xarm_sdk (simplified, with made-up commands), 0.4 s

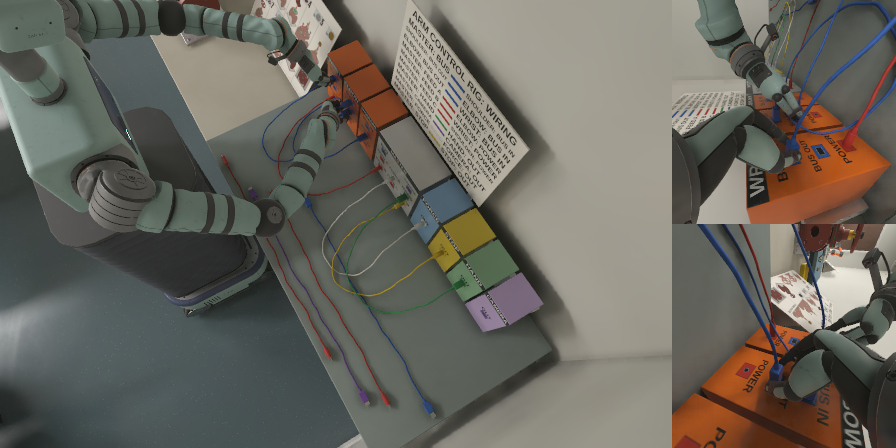R 621 -73 912, 76 0 -65, 0 100 1, 16, tips 13 19 104, 13 60 105, 5 36 62. L 620 19 960, 66 -7 -75, 3 100 -7, 4, tips 16 -27 104, 13 -50 105, 6 -38 52. Base. Camera 242 -707 2058, 16 28 -95, 88 -48 1
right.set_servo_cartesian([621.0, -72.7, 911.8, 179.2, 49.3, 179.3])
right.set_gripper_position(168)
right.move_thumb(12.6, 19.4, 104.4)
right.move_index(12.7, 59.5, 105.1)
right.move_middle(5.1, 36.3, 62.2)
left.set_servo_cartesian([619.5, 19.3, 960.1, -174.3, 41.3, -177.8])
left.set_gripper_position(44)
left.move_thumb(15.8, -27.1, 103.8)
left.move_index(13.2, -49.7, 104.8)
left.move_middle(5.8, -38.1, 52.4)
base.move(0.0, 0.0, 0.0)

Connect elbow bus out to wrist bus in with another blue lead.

right.set_servo_cartesian([620.6, -73.5, 912.0, 179.2, 49.3, 179.2])
right.set_gripper_position(167)
right.move_thumb(12.7, 18.7, 104.3)
right.move_index(13.1, 59.4, 105.3)
right.move_middle(5.0, 37.3, 63.3)
left.set_servo_cartesian([619.0, 19.0, 959.6, -174.2, 41.2, -177.7])
left.set_gripper_position(45)
left.move_thumb(16.0, -26.1, 103.8)
left.move_index(13.1, -51.1, 105.0)
left.move_middle(5.7, -38.1, 52.3)
